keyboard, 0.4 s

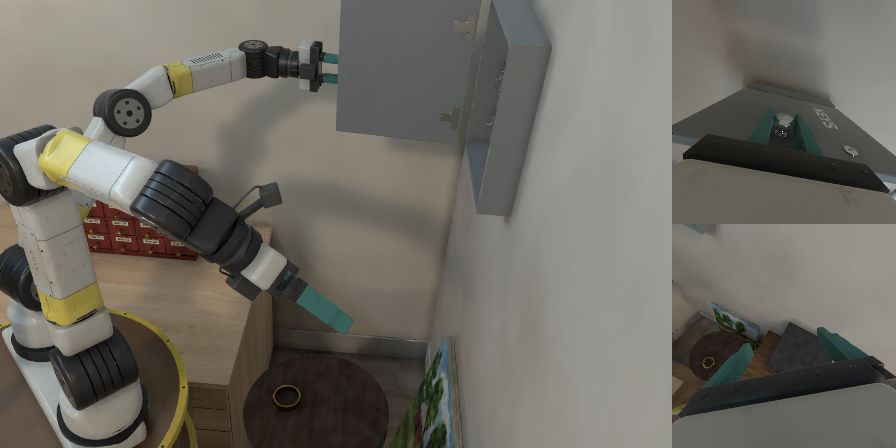R -1 618 640, 67 73 10, 49 -34 -80, 110. L 77 605 1426, 98 0 -21, 0 -100 0, 33. Camera 1999, 2 59 80, 100 -3 0

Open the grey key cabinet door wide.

L> d2 w8 x10
